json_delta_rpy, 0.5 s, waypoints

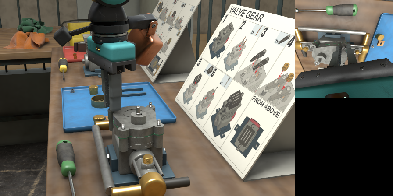R 462 70 117, 0 0 -100, -32 95 0, 17. Camera 395 -604 373, 19 92 -35, 98 -20 0

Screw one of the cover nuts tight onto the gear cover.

{"arm": {"position": {"x": -0.4, "y": -0.3, "z": 0.0}, "rotation": {"roll": 0.0, "pitch": 0.0, "yaw": 72.0}}}
